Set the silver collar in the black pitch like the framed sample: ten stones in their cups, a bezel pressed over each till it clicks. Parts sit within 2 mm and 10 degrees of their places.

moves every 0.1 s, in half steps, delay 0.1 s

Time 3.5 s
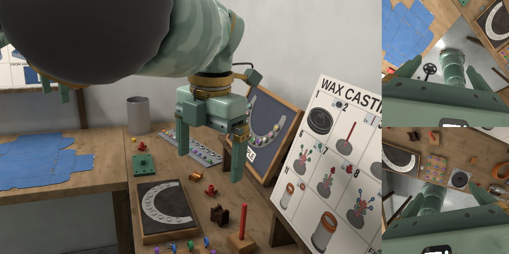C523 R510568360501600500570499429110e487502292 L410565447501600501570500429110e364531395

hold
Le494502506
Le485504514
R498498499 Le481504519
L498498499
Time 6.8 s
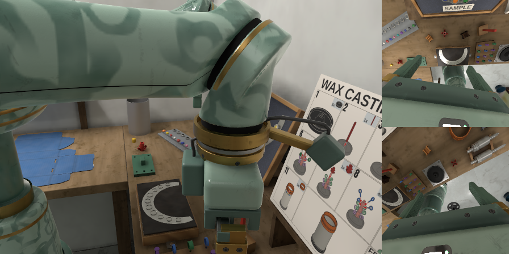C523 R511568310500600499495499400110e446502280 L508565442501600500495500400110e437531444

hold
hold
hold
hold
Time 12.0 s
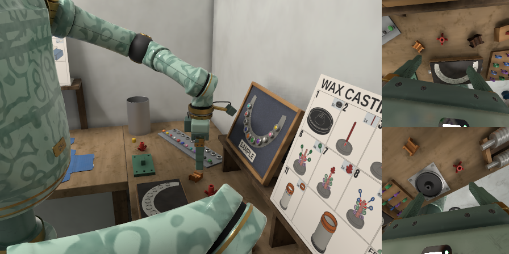C523 R510612309500600499493499400110e446545278 L509609442501600501493501400110e461540495

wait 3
L500498500
R500498500
Re502506494 Le504500506
Re501512492 L498498499e506506508
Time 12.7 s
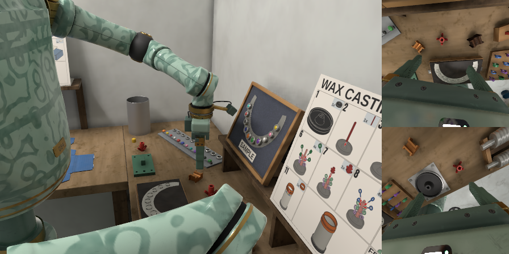C523 R510612309500600499493499400110e446545278 L509609442501600500493500400110e462539495

R498498499e501514490 L498498499e506512508
Re503514490 Le506512508
Re503518490 Le506516508
R500498500e504520489 Le508518509
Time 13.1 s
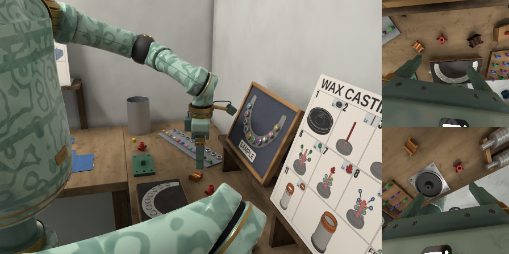C523 R510612309500600499493499400110e446548276 L509609442501600500493500400110e463541497

Re506522489 L500498500e510520509
Re506522489 Le510520509
Re506522489 L500498500e510518509
Re506522489 Le510518509
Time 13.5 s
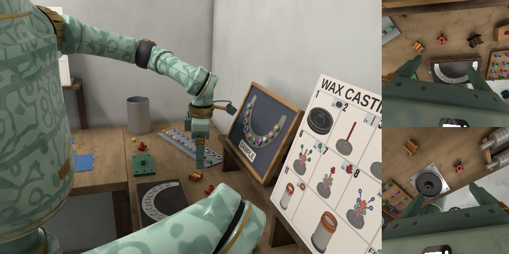C523 R510612309501600499493500400110e447553274 L509609442501600500493500400110e465545499

Re507522490 Le510520507
Re507522492 Le508518507
Re506520494 L500500500e508516507
R500500500e506516494 Le507514504
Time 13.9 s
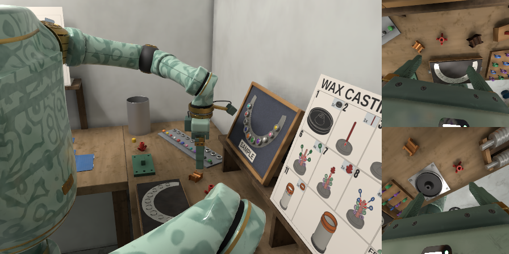C523 R510612309500600499493499400110e448558271 L509609442501600500493500400110e467550501

Re506514496 Le507512504
R498502499
Re503508499 L498502499e504506501
L498502499
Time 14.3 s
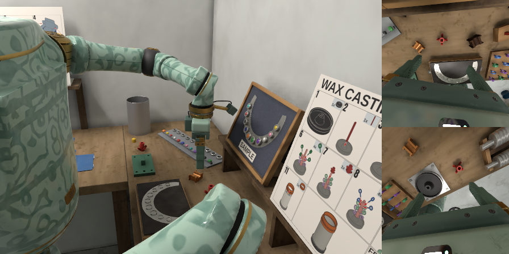C523 R510612309500600499493499400110e449561270 L509609442501600500493500400110e468552502

hold
hold
hold
L497500516500508500460
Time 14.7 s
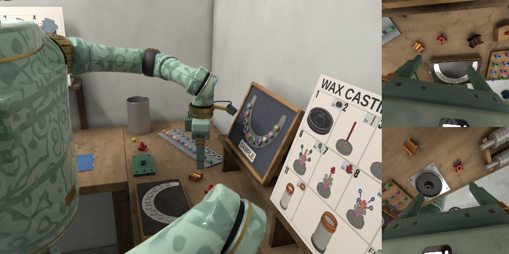C523 R510612309500600500493500400110e449561270 L509609442501600500493500400110e468552502

L496500532500518500460
L495500547500526500460
L496500558500534500460
L494500563500536500460
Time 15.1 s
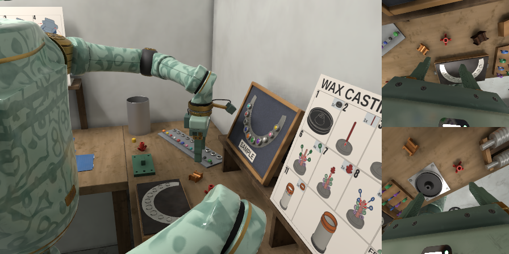C523 R510612309500600500493500400110e449561270 L508609448501600500481500402062e465553506

L494500565500536500500
L494500565500538500500
L496500564500538500500
L496500564500536500500
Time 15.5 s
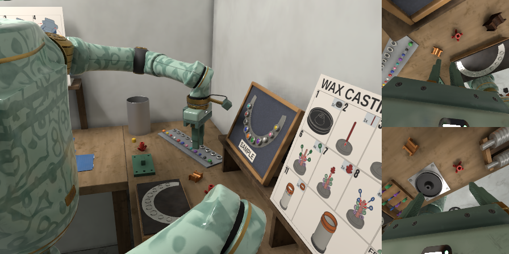C523 R510612309500600500493500400110e449561270 L507609462501600499454500411022e456553514

L494500565500536500500
L494500565502538501500
L494498563502538501500
L494498563500536500500
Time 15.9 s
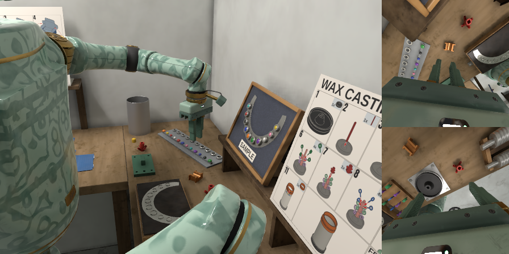C523 R510612309500600500493500400110e449561270 L506609476501600499431500428022e448552520

L496500564500536500500
L494502565500538500500
L494502565500538500500
L494506563501536498500
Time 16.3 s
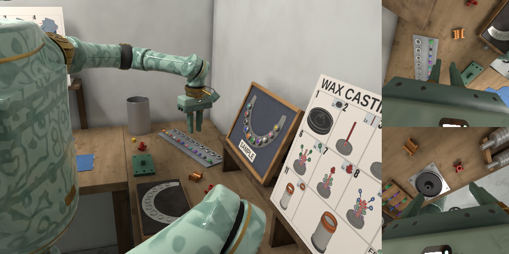C523 R510612309500600500493500400110e449561270 L505609490500600499413499450022e440551524

L496510564501536498500
L494514563502538501500
L494520563502538501500
L495530561500536500500
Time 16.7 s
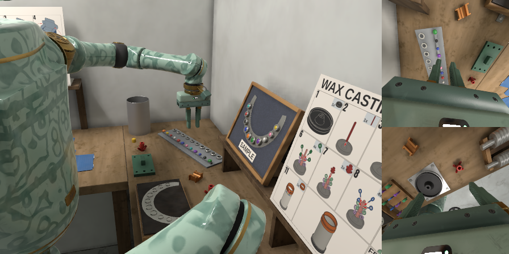C523 R510612309500600500493500400110e449561270 L504612505500600499403500477022e435551527

L495538555500532500500
L496538539501522498500
L498534520501512498500
L499522510
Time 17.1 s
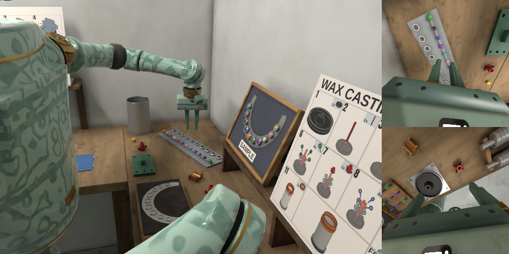C523 R510612309500600499493500400110e449561270 L503619516500600499400500500022e432552527

hold
hold
hold
hold
hold
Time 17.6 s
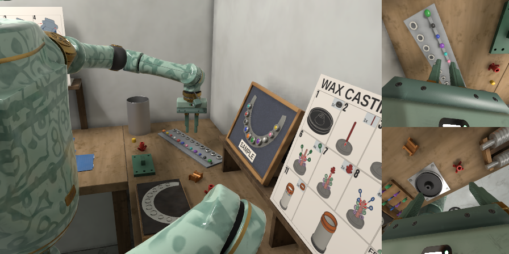C523 R510612309500600499493500400110e449561270 L503622517500600499400500502022e432553527

L498518499500504500500
L498538499500506500500
L498554499500508500500
L498558499500510500500
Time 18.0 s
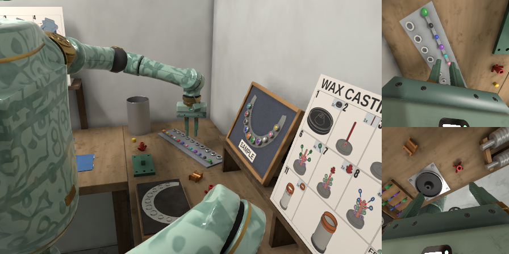C523 R510612309500600499493500400110e449561270 L503628517500600499400500505022e433555527

L499548502500508500500
L499532502501506498500
L498516499
hold
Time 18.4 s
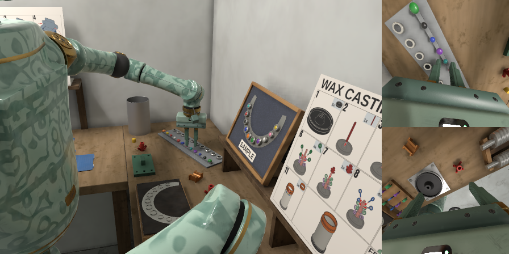C523 R510612309500600499493500400110e449561270 L503638517500600499401500510022e434559525

hold
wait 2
L500504500
L500510500
L500512500
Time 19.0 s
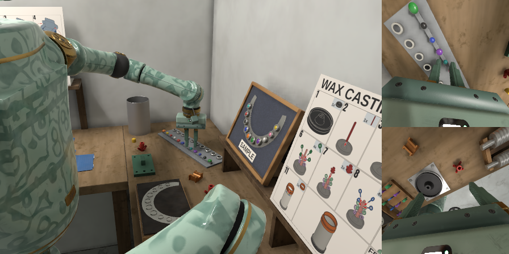C523 R510612309500600499493500400110e449561270 L503638517500600499401500510022e434560525

L498510499
L498506499
L500502500
hold
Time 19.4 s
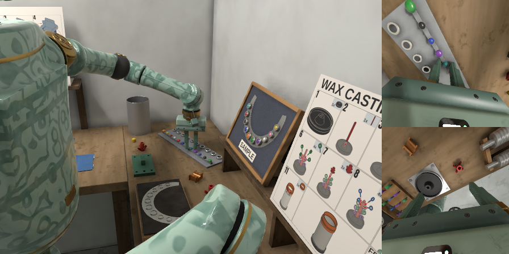C523 R510612309500600499493500400110e449561270 L503641517500600499401500510022e435561525

hold
L500500500500500500488
hold
hold
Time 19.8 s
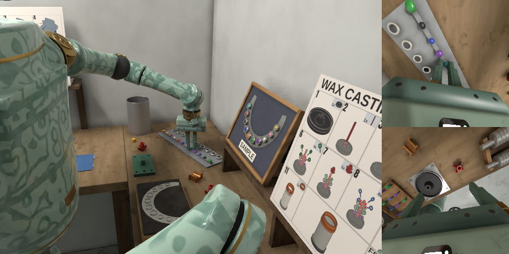C523 R510612309500600499493500400110e449561270 L503641517500600499401500510011e435561524

hold
L497498501
L497492501
L500486500
L501478498
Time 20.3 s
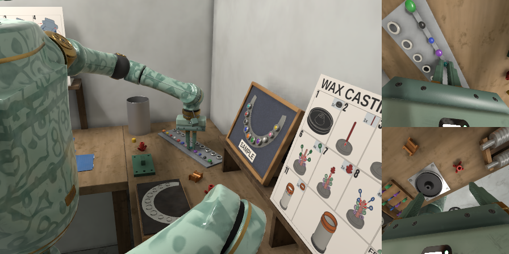C523 R510612309500600499493499400110e449561270 L503640517500600499401500510011e434561525

L498474499
L498482499
L500494500
hold
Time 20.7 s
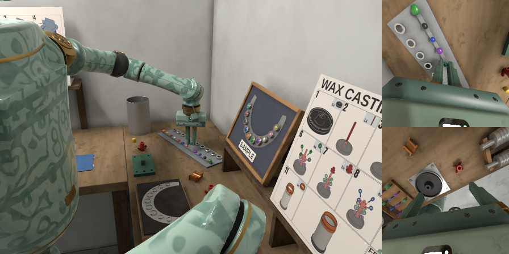C523 R510612309500600499493500400110e449561270 L503636517500600499401500510011e434559525

hold
L496482486500504500500
L490468467500508500500
L483470442500512500500
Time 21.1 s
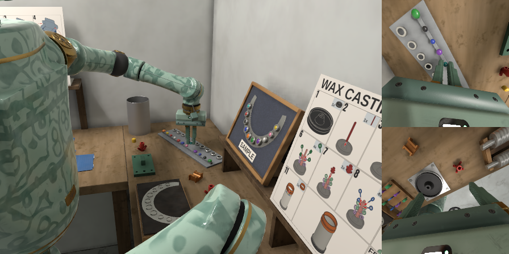C523 R510612309500600499493499400110e449561270 L502633515500600499401500512011e433558526

L478480419499516502500
L475490408499520502500
L473498403500522500500
L471502402500520500500
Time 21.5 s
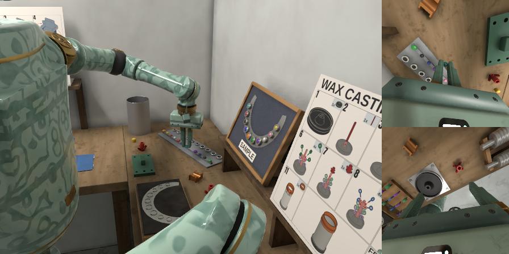C523 R510612309500600499493499400110e449561270 L498630497500600499403500525011e433557526

L471500402499520502500
L471500400499522502500
L473500401500522500500
L473500401498520499500
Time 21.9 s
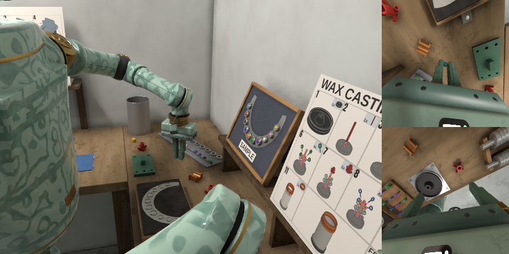C523 R510612309500600499493499400110e449561270 L491630475500600500409500541011e437561523

L473500403497520501500e543522470
L473500409499520502500
L478498419500518500500
L482498438500514500500
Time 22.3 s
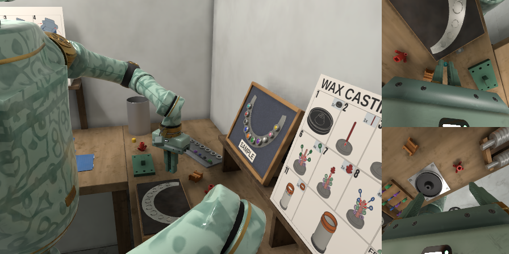C523 R510612309500600499493499400110e449562270 L486630455500600500416500554011e446566517

L486500458499510502500
L492500479497504501500
L498500493
hold
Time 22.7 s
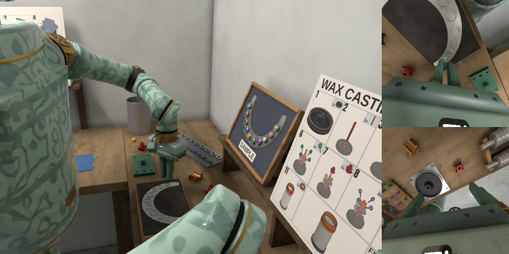C523 R510612309500600499493499400110e449561270 L484630447499600499419500559011e451569512

hold
hold
L500510500
L502520501
L502518501
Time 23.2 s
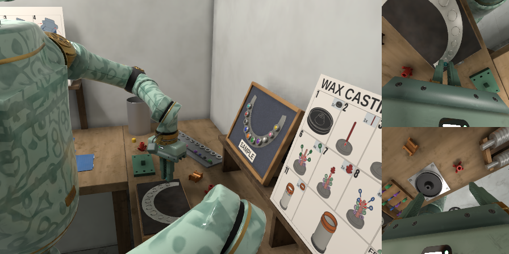C523 R510612309500600500493500400110e449561270 L484631447499600499419500559011e451570512

L500510500
L498508499
L500506500
L500504500
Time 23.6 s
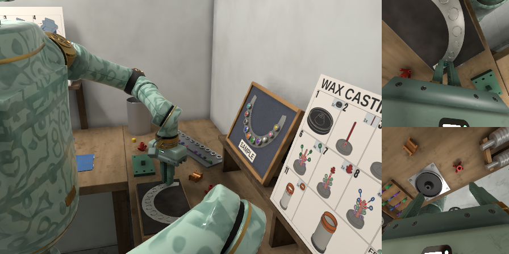C523 R510612309500600500493500400110e449561270 L484634447499600499419500559011e451571511

L500504500
hold
hold
L500500500500500500506
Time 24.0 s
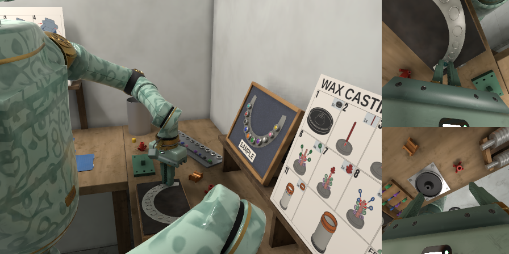C523 R510612309500600500493500400110e449561270 L484635447499600499419500559011e451572511

hold
hold
hold
L498498499
